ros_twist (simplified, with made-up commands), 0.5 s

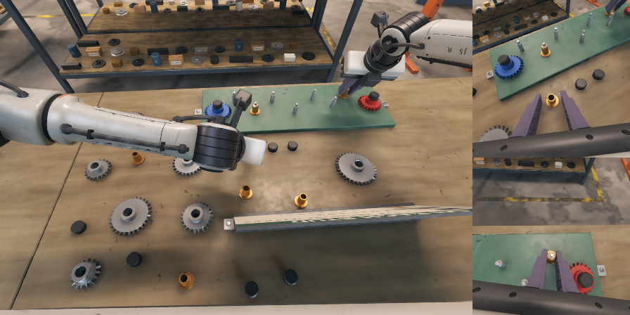R 712 -344 861, 50 -6 -87, -12 -99 0, 17. L 509 -23 847, 62 -19 -76, -29 -96 0, 42. Base. Camera 143 -1 1301, 59 -1 -81, -1 -100 0

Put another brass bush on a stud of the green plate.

right_twist: {linear: {x: -0.001, y: 0.000, z: 0.016}, angular: {x: 0.00, y: 0.00, z: 0.00}}
right_gripper: {position: 0.030}
left_twist: {linear: {x: 0.002, y: 0.000, z: 0.015}, angular: {x: 0.00, y: 0.00, z: 0.00}}
left_gripper: {position: 0.000}
cmd_vel: {linear: {x: 0.000, y: 0.000}, angular: {z: 0.000}}
